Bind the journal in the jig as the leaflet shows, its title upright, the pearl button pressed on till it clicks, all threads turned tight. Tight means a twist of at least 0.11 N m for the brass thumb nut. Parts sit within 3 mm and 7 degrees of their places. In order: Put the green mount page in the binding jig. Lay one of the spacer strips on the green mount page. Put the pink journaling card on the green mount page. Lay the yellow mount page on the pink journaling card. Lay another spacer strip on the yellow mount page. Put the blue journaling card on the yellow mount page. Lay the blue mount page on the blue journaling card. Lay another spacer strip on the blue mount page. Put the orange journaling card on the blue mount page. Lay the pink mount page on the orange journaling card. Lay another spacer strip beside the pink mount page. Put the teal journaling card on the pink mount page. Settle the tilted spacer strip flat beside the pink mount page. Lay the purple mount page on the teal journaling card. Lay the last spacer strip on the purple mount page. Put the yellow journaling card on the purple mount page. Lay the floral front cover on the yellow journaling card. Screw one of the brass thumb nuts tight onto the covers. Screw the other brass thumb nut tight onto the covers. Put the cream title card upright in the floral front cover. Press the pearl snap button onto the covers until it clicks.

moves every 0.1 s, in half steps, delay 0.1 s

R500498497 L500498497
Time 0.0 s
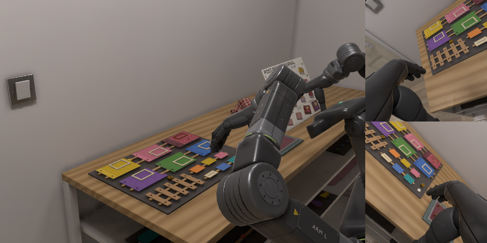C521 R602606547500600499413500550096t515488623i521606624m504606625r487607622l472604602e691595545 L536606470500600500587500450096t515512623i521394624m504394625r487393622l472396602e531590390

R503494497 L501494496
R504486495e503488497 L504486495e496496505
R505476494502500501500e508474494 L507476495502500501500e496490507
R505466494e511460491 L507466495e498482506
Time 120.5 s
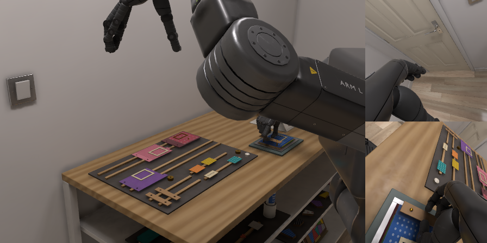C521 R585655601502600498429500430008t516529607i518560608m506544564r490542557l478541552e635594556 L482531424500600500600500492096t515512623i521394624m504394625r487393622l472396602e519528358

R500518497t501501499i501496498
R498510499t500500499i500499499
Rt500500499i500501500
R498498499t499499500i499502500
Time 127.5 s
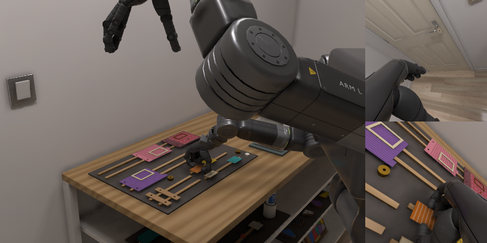C521 R512661548500600500423500563018t517523607i517568607m506543572r490540564l479539558e609626536 L482531424500600500600500492096t515512623i521394624m504394625r487393622l472396602e519528358

R501492498m500500497r500500497l501500498
R500484500
R500474500t500504498m500500497r500500497l500500498
R500466497
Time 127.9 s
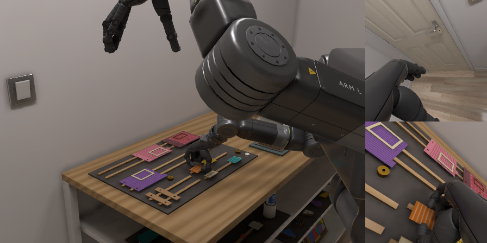C521 R512659548500600500423500563018t517523607i517569608m506543568r490540561l479539555e609626537 L482531424500600500600500492096t515512623i521394624m504394625r487393622l472396602e519528358

R500464497i500495498m500500497r500501498l500501498
R501474498
R501488498
Rm500501499r500501499l500501499
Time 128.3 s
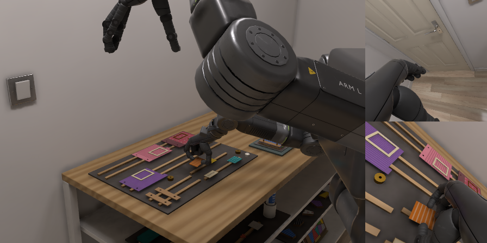C521 R512654548500600500423500563018t517523607i517569608m506543566r490540559l479540553e607625538 L482531424500600500600500492096t515512623i521394624m504394625r487393622l472396602e519528359

hold
R501498498
R510492506r499501499
R525482517
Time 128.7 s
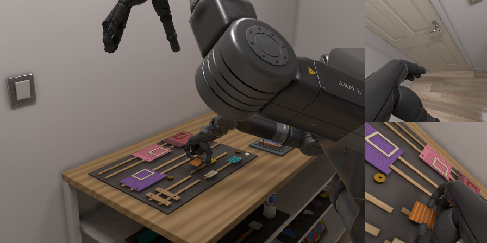C521 R512654548500600500423500563018t517524607i517569608m506544565r490541558l478541552e608625538 L482531424500600500600500492096t515512623i521394624m504394625r487393622l472396602e519528359

R548470534499502502500
R565462547
R579464559499502502500
R584474562497500500500
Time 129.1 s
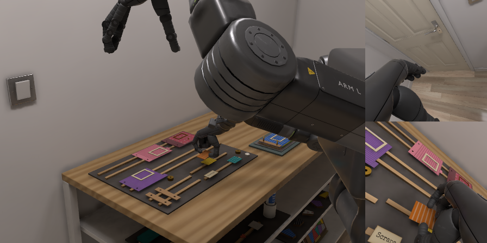C521 R525647558499600499423500564018t517524607i517569608m506544565r490542557l478541552e620620542 L482531424500600500600500492096t515512623i521394624m504394625r487393622l472396602e519528359

R587486565497500500500
R587494565497502500500
R585498564
R587498565499502502500
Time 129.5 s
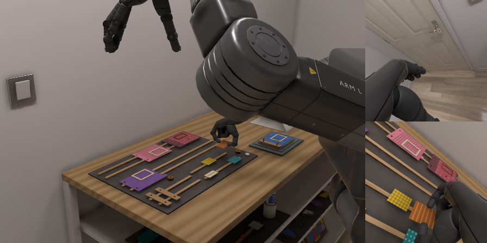C521 R543645572498600497424501565018t517524607i517569608m506544565r490542557l478541552e637614540 L482531424500600500600500492096t515512623i521394624m504394625r487393622l472396602e519528358

R588498566499502502500
R587498565497502500500
R587498565497500500500
R587498565499500502500
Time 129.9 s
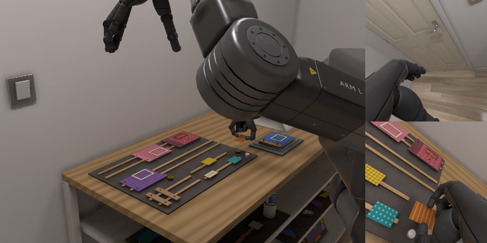C521 R559645585497600495424501565018t517524607i517569608m506544565r490542557l478541552e648608535 L482531424500600500600500492096t515512623i521394624m504394625r487393622l472396602e519528358

R587500565499502502500
R585500564
R585502564497502500500
R585508564
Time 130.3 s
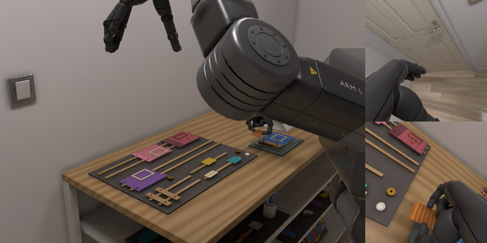C521 R577645599496600494425501566018t517524607i517569608m506544565r490542557l478541552e654604534 L482531424500600500600500492096t515512623i521394624m504394625r487393622l472396602e519528358

R582518564499502502500
R578524560
R561528546
R542530531500500500500
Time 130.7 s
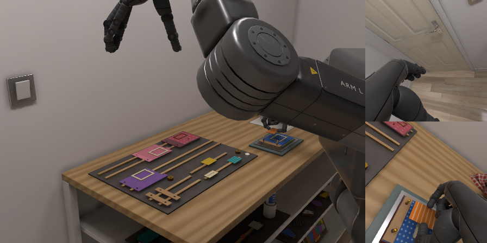C521 R594650612495600492425501567018t517524607i517569608m506544565r490542557l478541552e655602535 L482531424500600500600500492096t515512623i521394624m504394625r487393622l472396602e519528358

R521532516
R506530505
R498518499
hold
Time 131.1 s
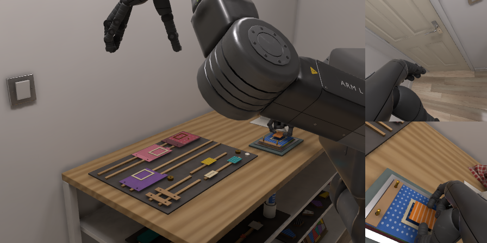C521 R598656616494599492425501566018t517524607i517569608m506544565r490542557l478541552e653604535 L482531424500600500600500492096t515512623i521394624m504394625r487393622l472396602e519528358

hold
hold
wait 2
R496496499
hold
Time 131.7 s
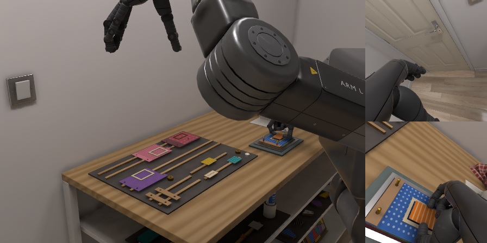C521 R598657615495600492425501567018t517524607i517569608m506544565r490542557l478541552e653604535 L482531424500600500600500492096t515512623i521394624m504394625r487393622l472396602e519528358

hold
hold
R498502499503496508500
R497504500505492515500
R498504499504492514500
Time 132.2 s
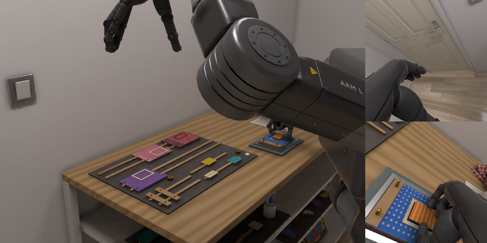C521 R598657616491599493424498565018t517524607i517569608m506544565r490542557l478541552e652606534 L482531424500600500600500492096t515512623i521394624m504394625r487393622l472396602e519528358

hold
R498498499500500500500
hold
hold
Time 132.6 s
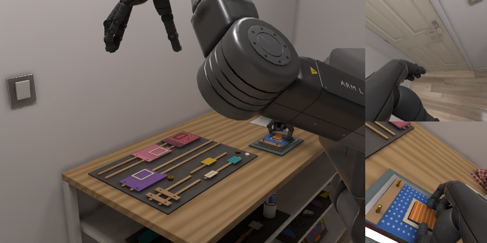C521 R598658616487599494423494563018t517524607i517569608m506544565r490542557l478541552e652607534 L482531424500600500600500492096t515512623i521394624m504394625r487393622l472396602e519528358

R497498497
hold
Rt499502499i501496499
Rt500501500i500499500
Rt500499500i500501500
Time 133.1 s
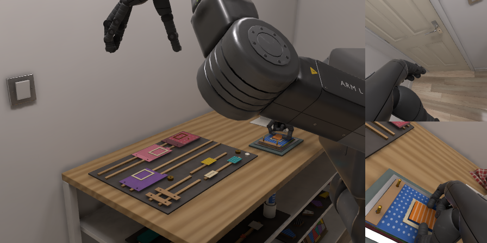C521 R598658616487599494423494563018t517524607i517569608m506544565r490542557l478541552e652607534 L482531424500600500600500492096t515512623i521394624m504394625r487393622l472396602e519528358

Rt500498500i500502500
Rt500497500i500503500
Rt500497500i500503500
Rt498495501i499506500m500500502r500500501l500500501
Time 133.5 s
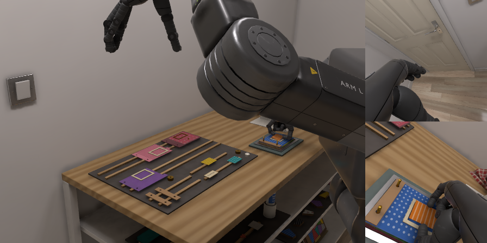C521 R598658616487599494423494563022t517521607i517572608m506544565r490542557l478541552e652607534 L482531424500600500600500492096t515512623i521394624m504394625r487393622l472396602e519528358

Rt498495500i499504500m500499505r500500502l500500503
Rm500500506r501497504l500500503
Rm500500506r500499505l501498505
R498496499t501498500m500500504r500499505l501498503
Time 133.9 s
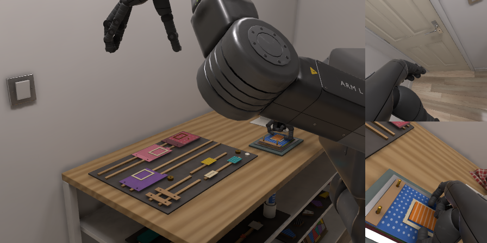C521 R598658616487599494423494563028t515517607i516575608m506544571r490540562l478540556e652607534 L482531424500600500600500492096t515512623i521394624m504394625r487393622l472396602e519528358

R498490499t501499500m500500503l501499503
R498478499r500500502
R498460499t500502500m500500501r500500502
R498450499l500500501
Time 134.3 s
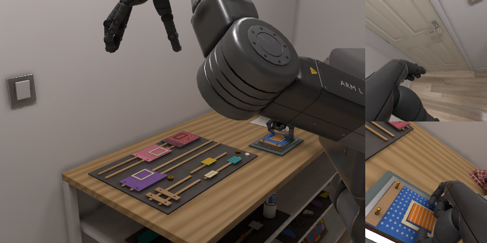C521 R598652616487599494423494563028t516517607i516575608m506544574r490540566l479539559e653605534 L482531424500600500600500492096t515512623i521394624m504394625r487393622l472396602e519528358

R497456497
R497468497
R498484499
R498492499
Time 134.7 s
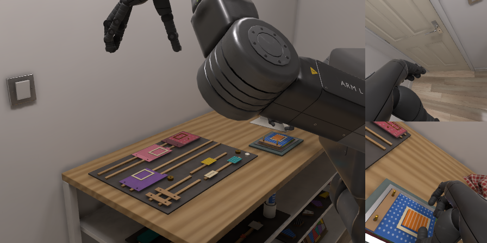C521 R598647616487599494423494563027t516518607i516575608m506544574r490540566l479539560e655603534 L482531424500600500600500492096t515512623i521394624m504394625r487393622l472396602e519528358

hold
hold
R498506499501500496500t501501500i500499500
R497514497505500491500
R497524497506500487500
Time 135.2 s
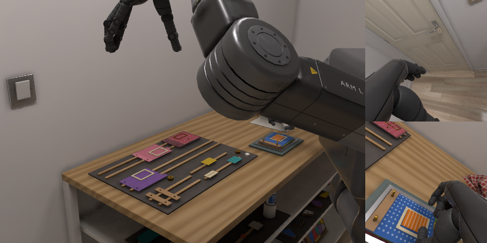C521 R598648616489599494423495563026t516518607i516575608m506544574r490540566l479539560e655603534 L482531424500600500600500492096t515512623i521394624m504394625r487393622l472396602e519528358

R497530497508500485500
R497530497508500485500
R497528497506500490500
R497524497
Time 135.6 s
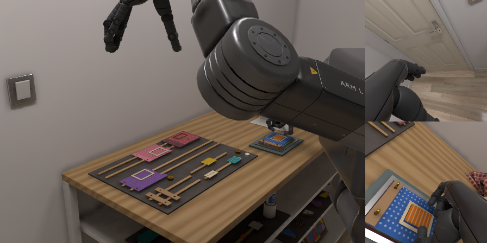C521 R598654616499600499422500563026t517519607i516575608m506544574r490540566l479539560e654603534 L482531424500600500600500492096t515512623i521394624m504394625r487393622l472396602e519528358

R498520499
R500512497
hold
hold
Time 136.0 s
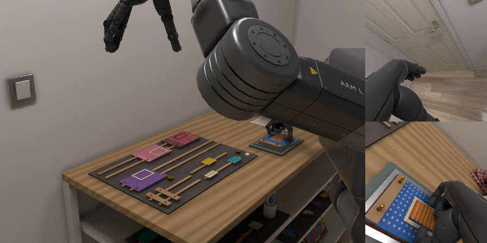C521 R598658616500600500423500563026t516519607i516575608m506544574r490540566l479539560e653605534 L482531424500600500600500492096t515512623i521394624m504394625r487393622l472396602e519528358

Rt500502500i500497500
Rt501508500i501491500
Rt501511500i500499500
Rt501509500
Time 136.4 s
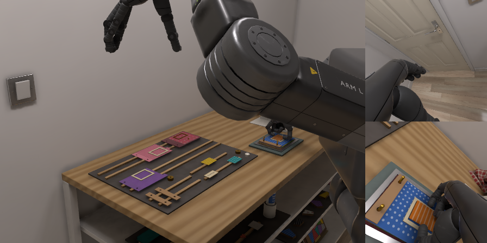C521 R598658616500600500423500563017t517525607i517571609m506544574r490540566l479539560e653605534 L482531424500600500600500492096t515512623i521394624m504394625r487393622l472396602e519528358

Rt501506500
Rt499494500i500496499r500500499
Rt499495499i501493498m500500497r500500497l500500498
Ri501493498l501500497
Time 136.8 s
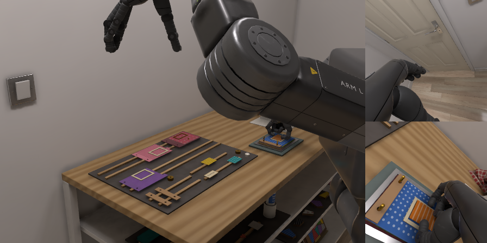C521 R598658616500600500423500563017t517526606i517572608m506544573r490540565l479539559e653605534 L482531424500600500600500492096t515512623i521394624m504394625r487393622l472396602e519528358

Rt500500499i501493498m500500497r500500497
R500494497m500500497r500500497l501501498
R500490497m500500497r500500497l500500498
R501488496m500500497r500500497l500500498
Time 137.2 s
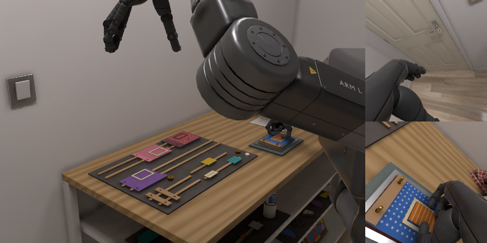C521 R598658616500600500423500563016t517526605i517569608m506544569r490540561l479540556e653604534 L482531424500600500600500492096t515512623i521394624m504394625r487393622l472396602e519528358

Rm500500497r500501497l500500498
Rm500500497l500501498
Rm500500497l500501498
R498498499m500501498r500501499
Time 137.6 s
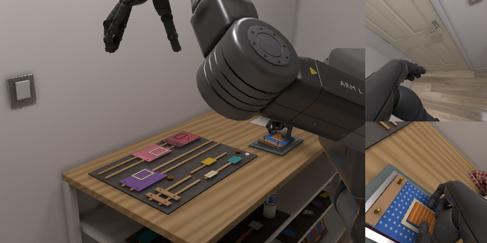C521 R598657616500600500423500563016t517526605i517569608m506544565r490541559l478541553e654604534 L482531424500600500600500492096t515512623i521394624m504394625r487393622l472396602e519528358

hold
Rt501502500i501495499r500501499
Ri501495499r499501499
Rt500502500
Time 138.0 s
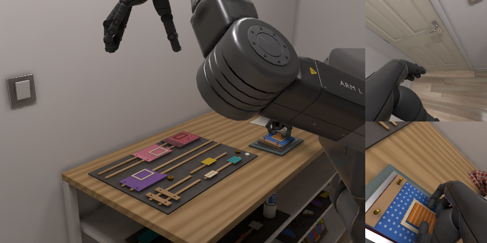C521 R597657616500600500423500563014t518528605i517568608m506545564r490542557l478541552e653604534 L482531424500600500600500492096t515512623i521394624m504394625r487393622l472396602e519528358

R501498496
hold
hold
hold
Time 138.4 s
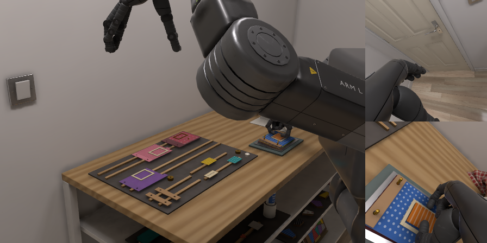C521 R597656616500600500423499563013t517528605i517567608m506545564r490542557l478541552e654604534 L482531424500600500600500492096t515512623i521394624m504394625r487393622l472396602e519528358

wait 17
R504500493
R506502490t500498501i500498499m500499502r500500501l500500501
R506508490t500494501i500503499m500499505r500499504l501498503
R505510491t499492501i499505499m500500506r501497505l501498505
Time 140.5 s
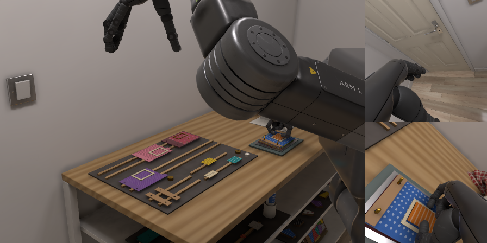C521 R598657616500600500423499563017t517526606i517571609m506544567r490541559l478540554e654604533 L482531424500600500600500492096t515512623i521394624m504394625r487393622l472396602e519528358

R502506494t499493501m500500506r500499506l500499503
Ri500502499m500500505l500500502
Rt500498500r500501503l500500502
Rt501506500m500500502r500500502l501500503
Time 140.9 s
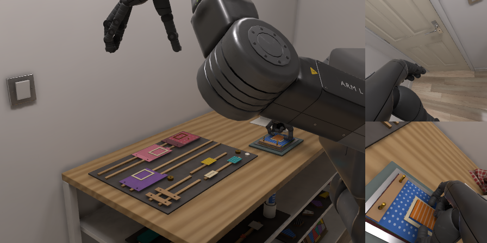C521 R599658615500600500423500563025t516519607i516575607m506544573r490540565l478539558e654605533 L482531424500600500600500492096t515512623i521394624m504394625r487393622l472396602e519528358

Rt502511500
Rt501510500
R498500499t501507500
Rt499494500i500498500l500500499
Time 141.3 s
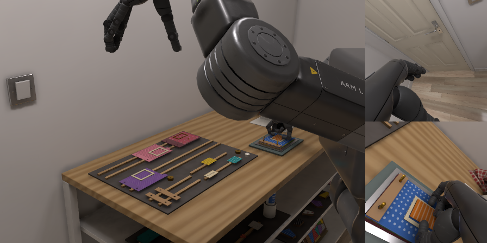C521 R599658615500600500423500563015t517530606i517576607m506544574r490540566l479539560e654605533 L482531424500600500600500492096t515512623i521394624m504394625r487393622l472396602e519528358

Rt499495499i500495499m500500497r500500497l500500498
R498496499t499496499l501500497
R498494499t500500499i501495499m500500497r500500497
R500488497t501502500m500500497r500500497l501500497
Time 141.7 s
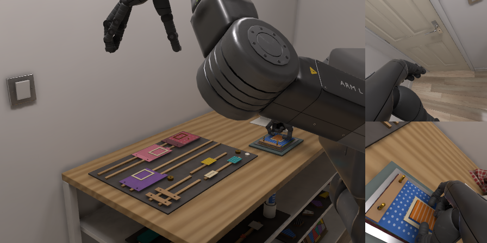C521 R598658615500600500423500563017t517525605i517571607m506544571r490540563l479539557e654605533 L482531424500600500600500492096t515512623i521394624m504394625r487393622l472396602e519528358

R500480497t500503500i500497500m500500497r500500497
R500478497t500498501i500501501m500499500r500500499l500500499
Rt500501501i500496501m500500505r500500505l500500504
Rt500502501
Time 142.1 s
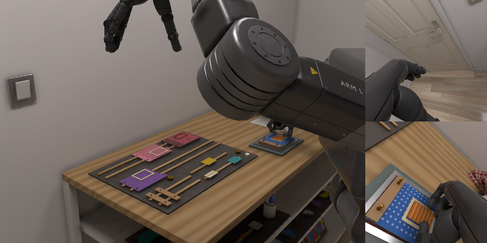C521 R599655615500600500423500563015t517526606i517569607m506543571r490540563l479539556e655603533 L482531424500600500600500492096t515512623i521394624m504394625r487393622l472396602e519528358

Rt501503500i501495500
Rt501503500i501495500m500500501
hold
Rt500502500
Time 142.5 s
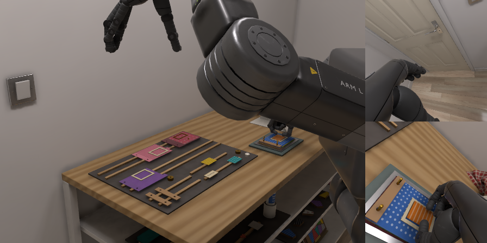C521 R599655615500600500423500563009t518530606i518563608m506544574r490540566l479539559e655603533 L482531424500600500600500492096t515512623i521394624m504394625r487393622l472396602e519528358

Rt499500500i499500500
R497500497500502500500t499497500i499503500
R496502499500504500500t499493500i499508500
R496510499t500491500i499511500
R497516497t500492501
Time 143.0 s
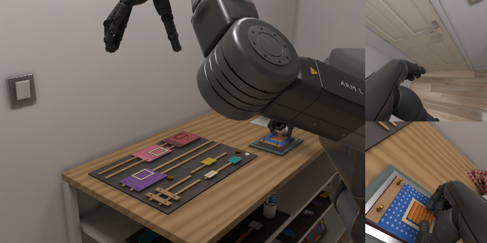C521 R598656615500600500424500565018t517524606i517570608m506544574r490540566l479539559e654604533 L482531424500600500600500492096t515512623i521394624m504394625r487393622l472396602e519528358

R500512497t499495500
Rt500498500
R498498499
Rt500502500i500498500
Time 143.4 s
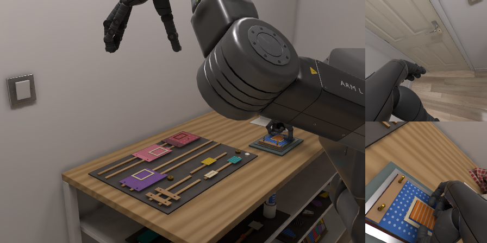C521 R598658615500600500424500565024t517520607i517574608m506544574r490540566l479539559e654605533 L482531424500600500600500492096t515512623i521394624m504394625r487393622l472396602e519528358

Rt501508500i501493500
Rt501512499i501488500
Rt500502499i500499499m500500499r500500499
Rt500502499i500499499m500500497r500500497l500500498
Rt500501499i500499499m500500497
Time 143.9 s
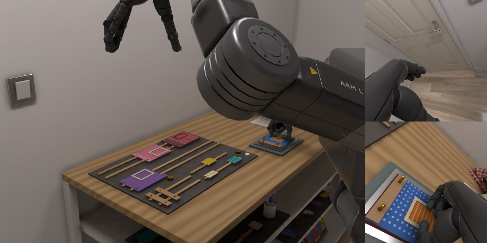C521 R598658615500600500424500565013t517527606i517567607m506544574r490540566l479539559e654605533 L482531424500600500600500492096t515512623i521394624m504394625r487393622l472396602e519528358

Rt500499501i500496501m500500501r500500501l500500501
Rt500503501i500496501
Rt500501500i500500501
Rt501505499i501498499m500500499r500501498l500500499
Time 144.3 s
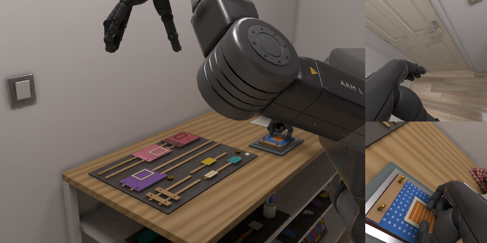C521 R598658615500600500424500565009t517530606i518564608m506543574r490540566l479539560e654605533 L482531424500600500600500492096t515512623i521394624m504394625r487393622l472396602e519528358

Rt500502500i500498500m500500501r500501500l501500500
Rt500499500i500498500
Rt500499500r500500501l500500501
Ri500499500
Rt500503499i500497499m500500498r500500498l500500498
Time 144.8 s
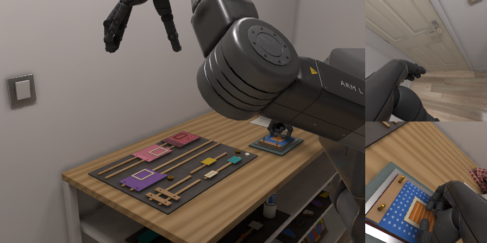C521 R598658615500600500424500565006t518531606i518561608m506543574r490541565l479539559e654605533 L482531424500600500600500492096t515512623i521394624m504394625r487393622l472396602e519528358

R498496499t500501500i500500501m500501500r500499500l501500500
R498492499i500501500m500500501
R498484499m500500501r500500501l500500501
R498478499
R497472497
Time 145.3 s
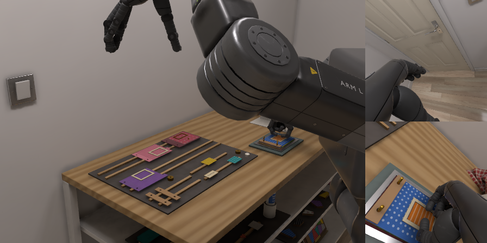C521 R598656615500600500424500565006t518532606i518562608m506543574r490540566l479539560e655604533 L482531424500600500600500492096t515512623i521394624m504394625r487393622l472396602e519528358

R497470497
R498476499
hold
hold
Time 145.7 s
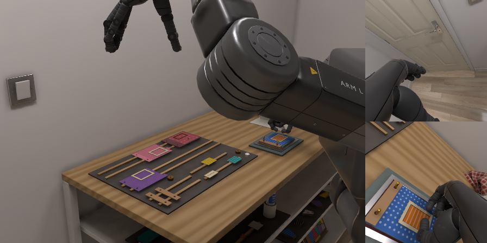C521 R598652615500600500424500565006t518532606i518562608m506543574r490540566l479539560e656602533 L482531424500600500600500492096t515512623i521394624m504394625r487393622l472396602e519528358

hold
R497476497e496504502
R497458497e492510501
R498466499e493508502
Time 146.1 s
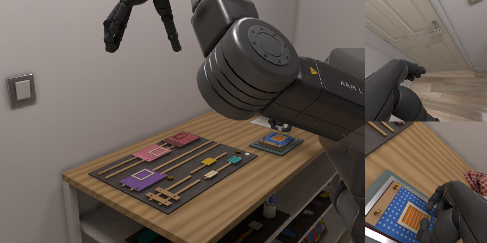C521 R598647615500600500424500564006t518532606i518562608m506543574r490540566l479539560e655603533 L482531424500600500600500492096t515512623i521394624m504394625r487393622l472396602e519528358

R498486499
hold
hold
hold
Rt500497505i500503505m500500503
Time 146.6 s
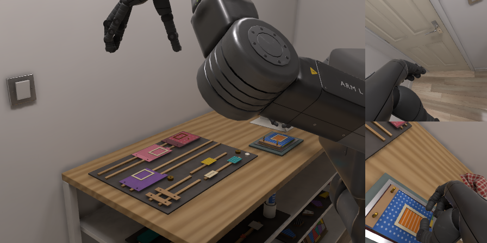C521 R598646615500600500424500565006t517532606i518562608m506543574r490540566l479539560e655604533 L482531424500600500600500492096t515512623i521394624m504394625r487393622l472396602e519528358

Rt500486514i497517515m499505522
Rt500472518i502532517m497528544
Rt497463511i505536509m498552544
Rt498472503i506521501m500549525
